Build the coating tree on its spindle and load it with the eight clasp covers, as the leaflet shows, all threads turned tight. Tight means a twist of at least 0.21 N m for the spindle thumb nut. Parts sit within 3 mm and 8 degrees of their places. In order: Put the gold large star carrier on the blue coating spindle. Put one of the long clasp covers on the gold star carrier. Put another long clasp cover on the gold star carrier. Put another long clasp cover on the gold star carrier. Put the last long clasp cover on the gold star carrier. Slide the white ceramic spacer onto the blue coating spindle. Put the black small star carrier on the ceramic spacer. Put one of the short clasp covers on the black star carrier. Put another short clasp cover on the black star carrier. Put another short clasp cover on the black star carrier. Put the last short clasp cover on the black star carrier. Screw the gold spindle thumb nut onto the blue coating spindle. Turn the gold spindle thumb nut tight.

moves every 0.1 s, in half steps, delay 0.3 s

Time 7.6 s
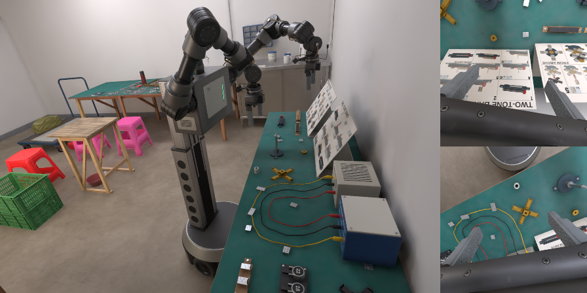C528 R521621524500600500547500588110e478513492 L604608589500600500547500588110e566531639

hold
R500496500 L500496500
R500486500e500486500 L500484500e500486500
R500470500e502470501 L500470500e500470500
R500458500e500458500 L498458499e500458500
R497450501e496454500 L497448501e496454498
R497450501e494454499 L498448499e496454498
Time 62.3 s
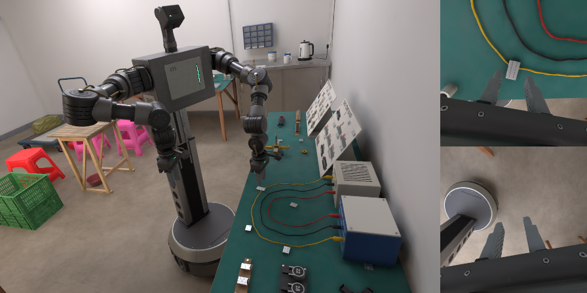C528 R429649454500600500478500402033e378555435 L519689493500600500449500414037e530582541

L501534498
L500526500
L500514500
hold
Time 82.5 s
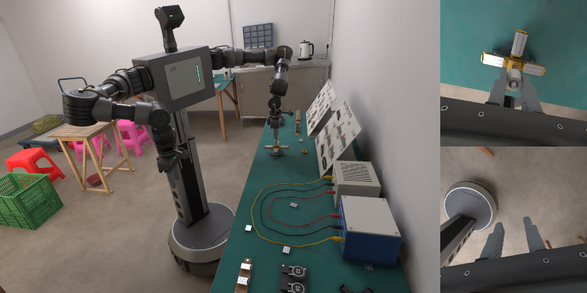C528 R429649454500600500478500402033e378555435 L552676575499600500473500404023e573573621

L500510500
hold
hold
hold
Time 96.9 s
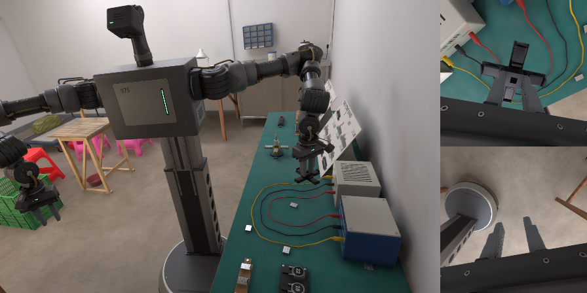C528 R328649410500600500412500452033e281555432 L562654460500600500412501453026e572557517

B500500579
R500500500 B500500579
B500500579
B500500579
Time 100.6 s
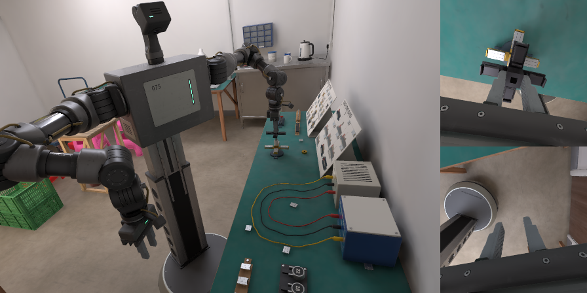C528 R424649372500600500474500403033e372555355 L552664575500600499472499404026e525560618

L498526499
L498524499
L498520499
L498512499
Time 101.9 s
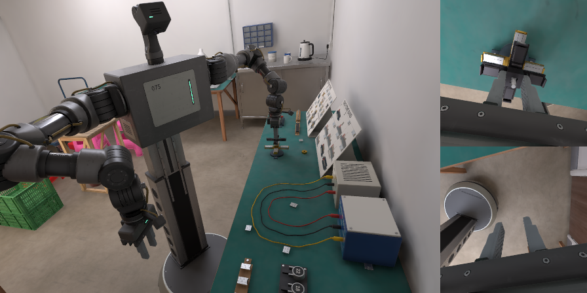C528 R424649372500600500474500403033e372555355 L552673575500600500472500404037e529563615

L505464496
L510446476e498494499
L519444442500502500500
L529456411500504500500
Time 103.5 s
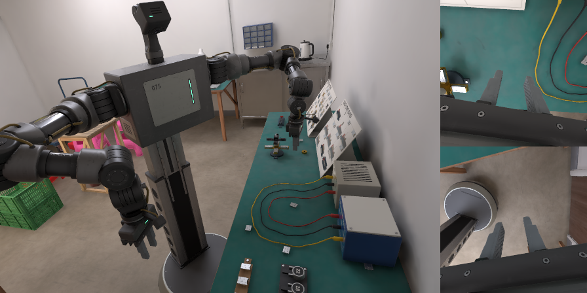C528 R424649372500600500474500403033e372555355 L565659510500600500456500410037e571564564

L465502391500508500500
L462508392500508500500
L462522396500510500500
L466542407497510501500
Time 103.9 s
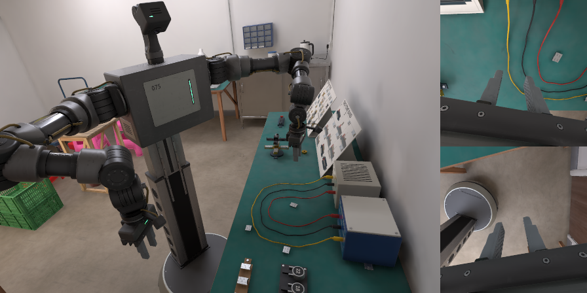C528 R424649372500600500474500403033e372555355 L559660486500600500450500413037e576564538

L469564418497510501500
L478578439
L486588459500504500500
L493582478
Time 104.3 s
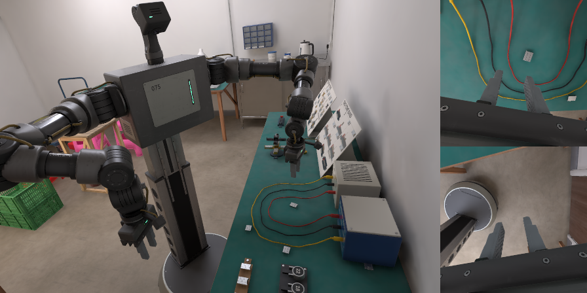C528 R424649372500600500474500403033e372555355 L551668466500600500444500417037e573571515

L498566492e485538481
L500542500
L501518503
L501504503
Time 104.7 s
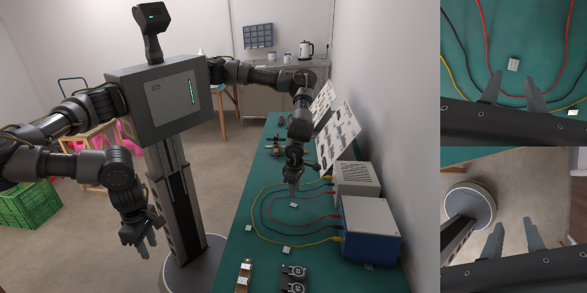C528 R424649372500600500474500403033e372555355 L549685459499600501443500418037e569582506

hold
hold
L499518502
L499536502499502497500
L498544504
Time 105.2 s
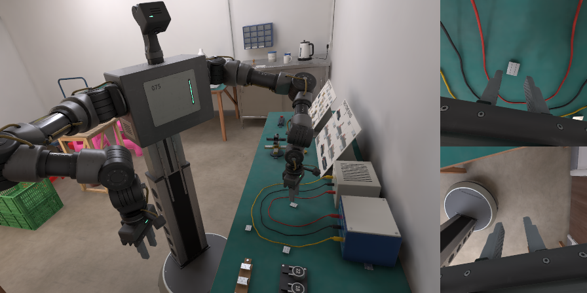C528 R424649372500600500474500403033e372555355 L549688460499600500443500418037e568584506

L499540502
L499534502
L500526500
L500514500
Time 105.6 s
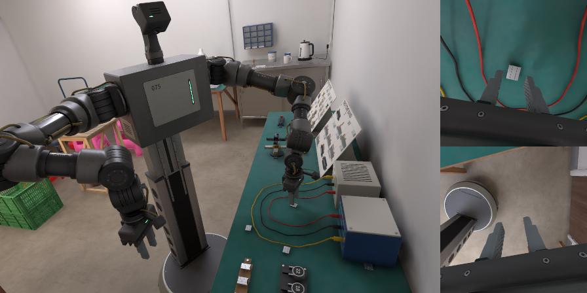C528 R424649372500600500474500403033e372555355 L549695460501600500442500419037e566589505

hold
hold
L500500500500500500463
hold
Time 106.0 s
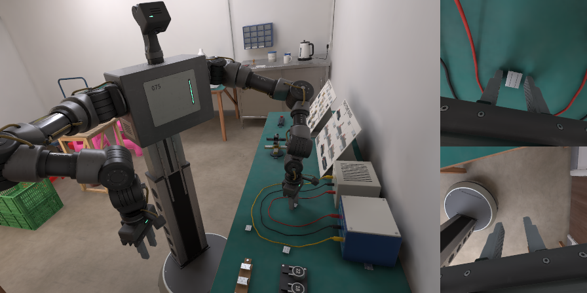C528 R424649372500600500474500403033e372555355 L549699460501600500442500419037e565591505

hold
hold
hold
hold
L500496500
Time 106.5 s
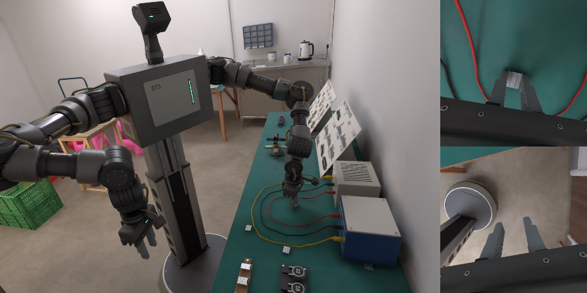C528 R424649372500600500474500403033e372555355 L549699460501600500442500419021e565591505

L500478500
L500454500
L499428502501498503500
L502408505501498503500
L506398514502496501500e525428522
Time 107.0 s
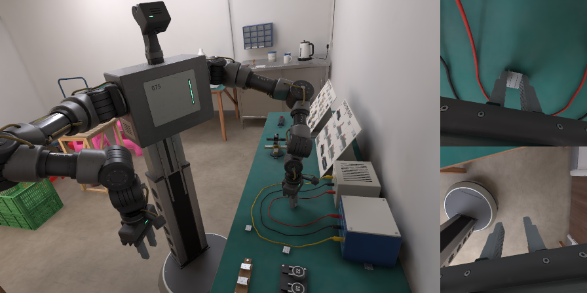C528 R424649372500600500474500403033e372555355 L549696460501600500442500419021e567589506

L508398527500494500500
L514404546502492501500
L523418564502492501500
L529438581502492501500
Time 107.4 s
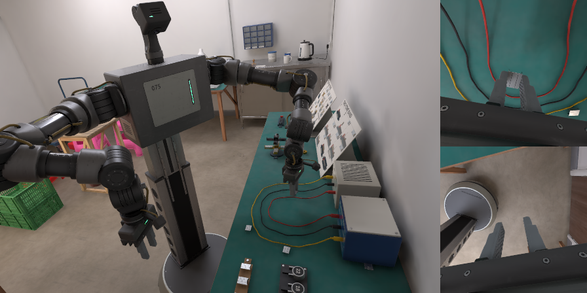C528 R424649372500600500474500403033e372555355 L550677462500600499444500417021e572575512

L534458595500492500500
L535478600500492500500
L534490602502492501500
L532496603502492501500
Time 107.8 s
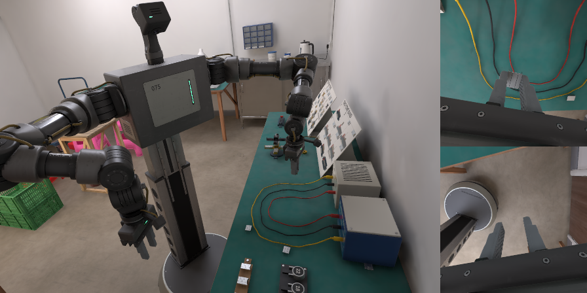C528 R424649372500600500474500403033e372555355 L555661476500600500449500414021e575566531

L528500605500490500500
L522500609500490500500e473490615
L514500609500492500500
L507500606500492500500
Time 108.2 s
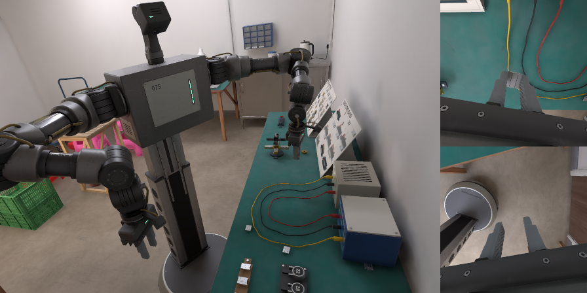C528 R424649372500600500474500403033e371555355 L562659498500600500454500411021e573565555

L500500606502492501500
L490500608502492501500
L482500606500492500500
L473500603500492500500
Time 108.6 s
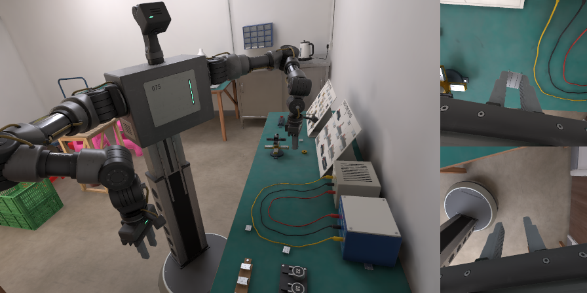C528 R424649372500600500474500403033e371555355 L565659522500600499460499408021e564563579

L464500603501492498500
L456500601501492498500e411494586
L451500596500492500500e403496584
L448502594502492501500e402496575
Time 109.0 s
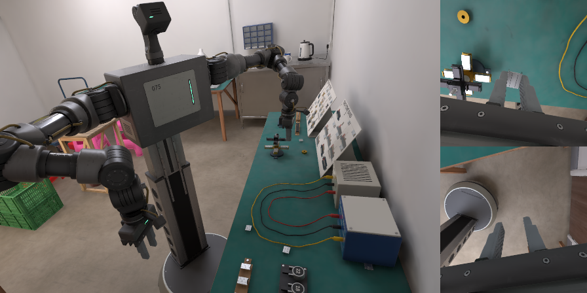C528 R424649372500600500474500403033e371555355 L560659544500600499465499406021e549562600

L449508593502492501500
L454524582
L465538565500498500500
L480544542e462516516
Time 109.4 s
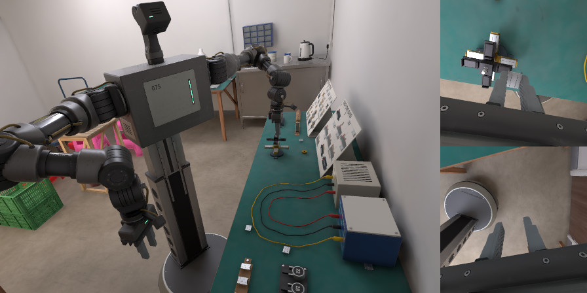C528 R424649372500600500474500403033e372555355 L550659565500600500471500404021e527561616

L492540519
L497524505
L499508502
hold
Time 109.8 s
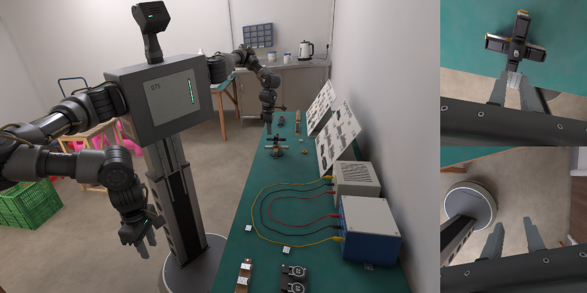C528 R424649372500600500474500403033e372555355 L543667577500600500473500404021e519563621

hold
hold
hold
L501510498
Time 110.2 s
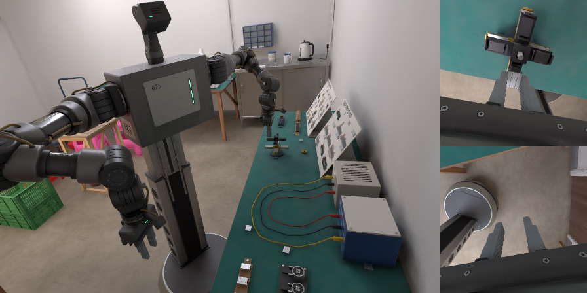C528 R424649372500600500474500403033e372555355 L543669578500600500473500404021e519564621

L502520496
L501520498
L502518501
L500516500
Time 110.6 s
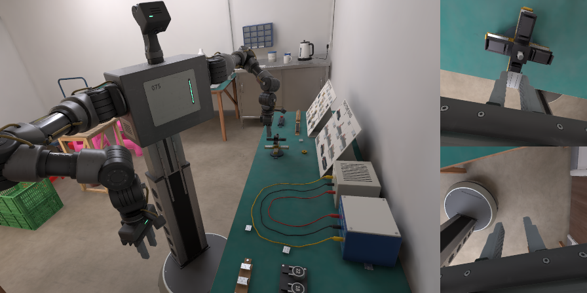C528 R424649372500600500474500403033e372555355 L543671577500600500473500404021e520564620

L500514500
L500508500
hold
hold
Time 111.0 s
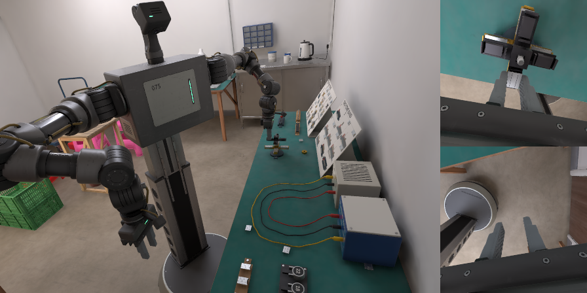C528 R424649372500600500474500403033e372555355 L543675577500600500473500404021e521566619

L500502500499502502516
hold
L500502500500500500500
hold
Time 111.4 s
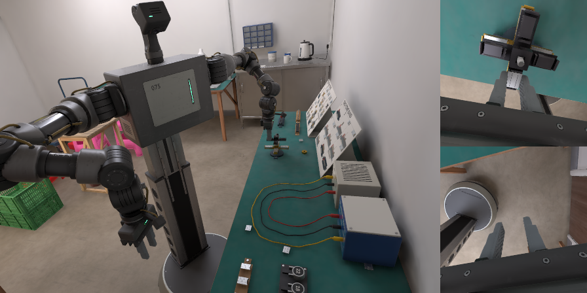C528 R424649372500600500474500403033e372555355 L543675577500600500472500404021e521566619

hold
hold
L501486498
L503464499
L507444486e495480504
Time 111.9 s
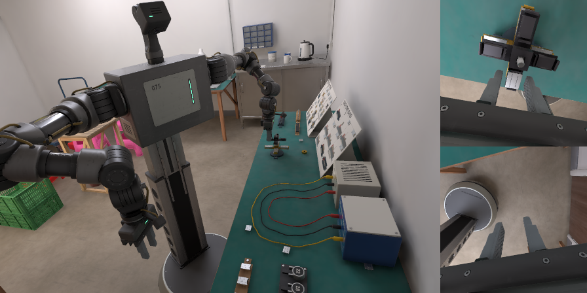C528 R424649372500600500474500403033e372555355 L543675577500600500472500404037e521566619

L513430462499498502500e514482496
L523438435499496502500
L532462413500490500500
L538486398500484500500
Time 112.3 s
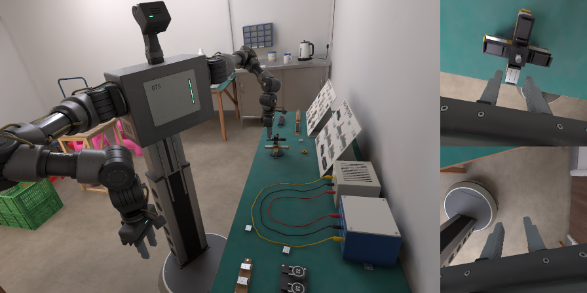C528 R424649372500600500474500403033e372555355 L545667575500600500472500404037e521562620

L538496394500478500500
L533500395502476501500
L528498392500474500500
L523498392500474500500
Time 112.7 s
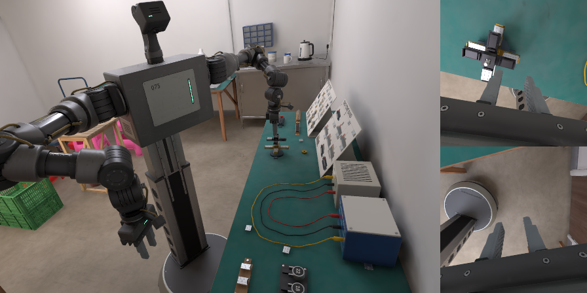C528 R424649372500600500474500403033e372555355 L551659556500600499481499402037e541562607

L520498390500472500500
L517500391500472500500
L512500391500474500500
L508498391500474500500e551498387
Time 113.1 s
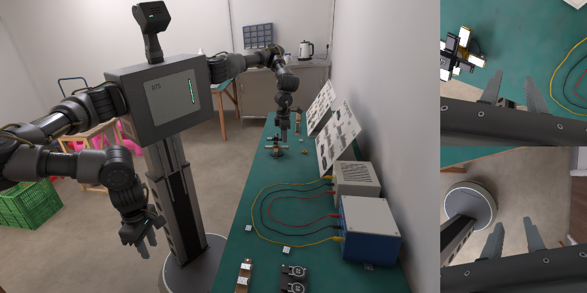C528 R424649372500600500474500403033e372555355 L557659533500600500501500400037e561563585

L503498391498472499500e541494384
L499498391498472499500
L495498391500474500500
L488498390499474502500
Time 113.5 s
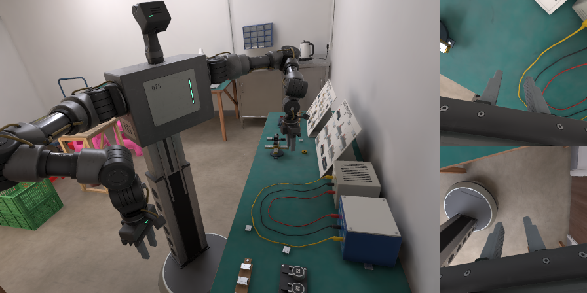C528 R424649372500600500474500403033e372555355 L560659510500600500521500402037e572563560

L483500391499472502500
L480500392500472500500
L476498392500474500500
L469498393498474499500
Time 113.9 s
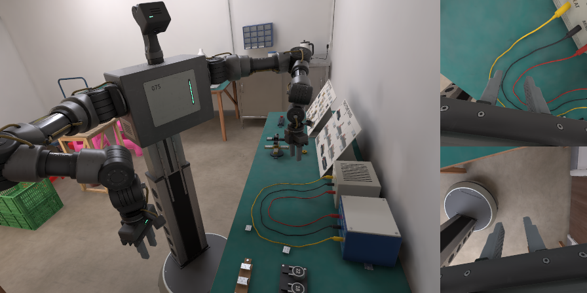C528 R424649372500600500474500403033e372555355 L558659486499600499540500408037e576564536

L465498395498474499500e480500392
L461498398500474500500
L459498397500472500500
L457498398500472500500e459500397
